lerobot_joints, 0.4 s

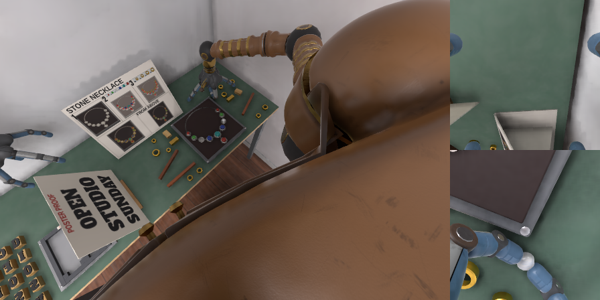R joints 56 75 -109 81 77 -69 45, 706 -421 0, 0 0 -100, 97 -26 0, 15, tips 0 -17 163, 146 0 158, 0 18 163, -146 0 157. L joints 60 72 -84 84 82 -88 -111, 737 418 168, 2 -20 -98, 68 72 -13, 190, tips 0 105 179, 105 0 179, 0 -105 179, -105 0 179. Torso joints 451. Base. Camera 83 -35 811, 31 -25 -92, -61 -79 0
{"right_j1.pos": 56.5, "right_j2.pos": 75.1, "right_j3.pos": -109.4, "right_j4.pos": 81.5, "right_j5.pos": 77.1, "right_j6.pos": -68.9, "right_j7.pos": 44.8, "right_grip.pos": 8, "right_thumb_x.pos": 0.0, "right_thumb_y.pos": -17.0, "right_thumb_z.pos": 162.9, "right_index_x.pos": 145.6, "right_index_y.pos": 0.0, "right_index_z.pos": 158.0, "right_middle_x.pos": -0.3, "right_middle_y.pos": 18.0, "right_middle_z.pos": 162.9, "right_ring_x.pos": -145.7, "right_ring_y.pos": 0.1, "right_ring_z.pos": 157.4, "left_j1.pos": 60.3, "left_j2.pos": 72.1, "left_j3.pos": -84.2, "left_j4.pos": 83.5, "left_j5.pos": 81.9, "left_j6.pos": -87.7, "left_j7.pos": -111.1, "left_grip.pos": 97, "left_thumb_x.pos": 0.0, "left_thumb_y.pos": 105.0, "left_thumb_z.pos": 179.0, "left_index_x.pos": 104.9, "left_index_y.pos": 0.0, "left_index_z.pos": 178.8, "left_middle_x.pos": 0.0, "left_middle_y.pos": -104.9, "left_middle_z.pos": 178.8, "left_ring_x.pos": -104.9, "left_ring_y.pos": 0.0, "left_ring_z.pos": 178.8, "t1.pos": 450.9, "forward.pos": 0.0, "left.pos": 0.0, "turn_left.pos": 0.0}

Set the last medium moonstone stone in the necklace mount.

{"right_j1.pos": 56.4, "right_j2.pos": 74.9, "right_j3.pos": -109.5, "right_j4.pos": 81.3, "right_j5.pos": 77.1, "right_j6.pos": -68.7, "right_j7.pos": 44.7, "right_grip.pos": 0, "right_thumb_x.pos": 0.0, "right_thumb_y.pos": -15.2, "right_thumb_z.pos": 161.0, "right_index_x.pos": 136.5, "right_index_y.pos": 0.0, "right_index_z.pos": 165.4, "right_middle_x.pos": -0.3, "right_middle_y.pos": 14.5, "right_middle_z.pos": 159.8, "right_ring_x.pos": -136.0, "right_ring_y.pos": 0.1, "right_ring_z.pos": 165.2, "left_j1.pos": 60.3, "left_j2.pos": 72.1, "left_j3.pos": -84.1, "left_j4.pos": 83.5, "left_j5.pos": 81.9, "left_j6.pos": -87.8, "left_j7.pos": -111.1, "left_grip.pos": 97, "left_thumb_x.pos": 0.0, "left_thumb_y.pos": 105.1, "left_thumb_z.pos": 179.0, "left_index_x.pos": 104.8, "left_index_y.pos": 0.0, "left_index_z.pos": 179.3, "left_middle_x.pos": 0.0, "left_middle_y.pos": -104.8, "left_middle_z.pos": 179.3, "left_ring_x.pos": -104.8, "left_ring_y.pos": 0.0, "left_ring_z.pos": 179.3, "t1.pos": 450.6, "forward.pos": 0.0, "left.pos": 0.1, "turn_left.pos": 0.0}
